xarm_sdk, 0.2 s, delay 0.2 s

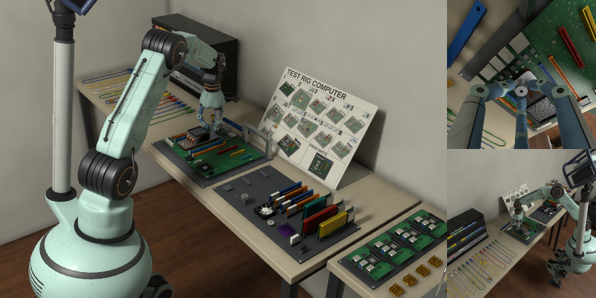R 482 264 60, 0 0 -100, -94 -33 0, 26, tips 0 -21 146, 18 10 146, -18 10 147. Base. Camera -385 -991 891, 50 69 -52, 81 -59 0
arm.set_servo_cartesian([482.4, 264.0, 60.1, 179.9, 0.1, -70.8])
arm.set_gripper_position(154)
arm.move_thumb(0.0, -21.2, 146.3)
arm.move_index(17.7, 10.3, 146.3)
arm.move_middle(-18.2, 10.5, 146.9)
base.move(0.0, 0.0, 0.0)

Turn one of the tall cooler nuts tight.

arm.set_servo_cartesian([482.3, 263.9, 59.3, 180.0, 0.1, -70.6])
arm.set_gripper_position(99)
arm.move_thumb(0.0, -17.2, 146.3)
arm.move_index(13.7, 8.2, 146.3)
arm.move_middle(-13.2, 7.4, 145.9)
base.move(-0.1, 0.2, 0.0)
